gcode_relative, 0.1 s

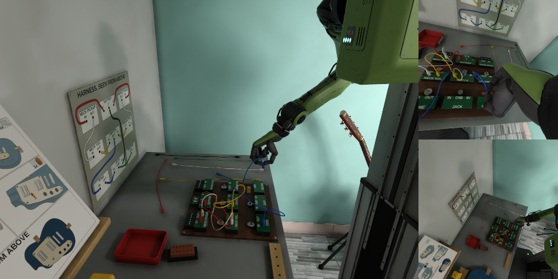R 217 -290 936, 4 30 -95, 83 -55 -14, 0, tips 16 37 106, 19 54 108, 6 45 62, -10 43 55. Base. Camera 490 572 1412, -8 -92 -38, -100 9 -2

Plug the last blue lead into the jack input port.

G91 G1 X4.0 Y12.6 Z-7.5 A2.3 B-2.8 C-0.5 S0.0
